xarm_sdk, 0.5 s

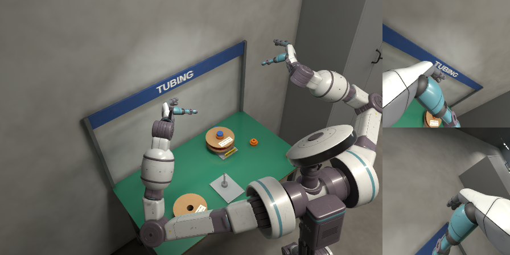R 711 -181 805, 84 45 -31, 54 -76 36, 119, tips 21 -14 152, 30 130 154, 6 130 155. L 627 333 685, 34 -88 -33, -91 -39 10, 119, tips 21 14 152, 30 -130 154, 6 -130 154. Base. Camera -560 640 1746, 68 -19 -70, -33 -94 -7
right.set_servo_cartesian([711.2, -181.4, 805.1, 130.1, -61.5, 81.7])
right.set_gripper_position(850)
right.move_thumb(21.3, -13.6, 151.9)
right.move_index(29.9, 129.6, 153.6)
right.move_middle(5.8, 130.3, 154.5)
left.set_servo_cartesian([627.3, 333.1, 684.9, 163.2, -69.7, -51.0])
left.set_gripper_position(850)
left.move_thumb(21.4, 13.5, 151.9)
left.move_index(29.9, -129.6, 153.6)
left.move_middle(5.8, -130.1, 154.5)
base.move(0.0, 0.0, 0.0)

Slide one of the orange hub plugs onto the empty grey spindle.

right.set_servo_cartesian([710.6, -183.2, 805.7, 130.0, -61.6, 81.8])
right.move_thumb(21.2, -13.5, 151.9)
left.set_servo_cartesian([626.8, 331.6, 686.2, 163.5, -69.6, -51.2])
base.move(10.9, -62.0, 5.4)
